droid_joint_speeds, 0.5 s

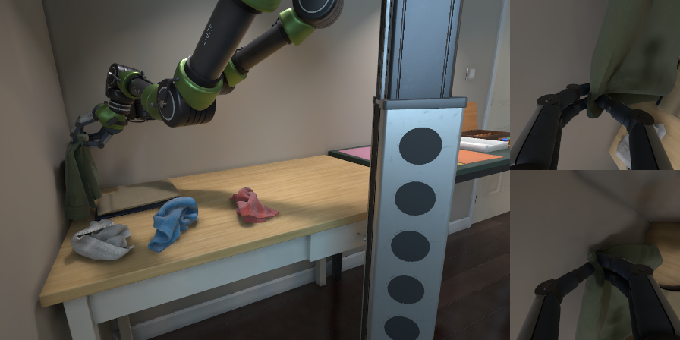R joints 6 56 26 100 -52 59, 921 -152 1066, 70 42 -58, -26 -60 -75, 1, tips 0 -8 142, 12 9 144, -12 10 145. L joints -29 44 64 -15 -94 72, 764 4 1067, 67 53 -52, -27 -48 -84, 0, tips 0 7 141, 12 -11 146, -12 -11 146. Torso joints 671. Base. Camera -1 648 1184, 30 -92 -26, -95 -30 -5

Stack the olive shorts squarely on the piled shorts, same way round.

[0.09, -0.29, 0.48, -0.17, -0.06, 0.28, 1.00, 0.000, 0.000, 0.000, 0.000, 0.000, 0.000, 0.000, 0.000, 0.000, -0.11, -0.08, 0.06, -0.03, -0.01, 0.10, 1.00, 0.000, 0.000, 0.000, 0.000, 0.000, 0.000, 0.000, 0.000, 0.000, 0.000, 0.000, 0.000, 0.000]
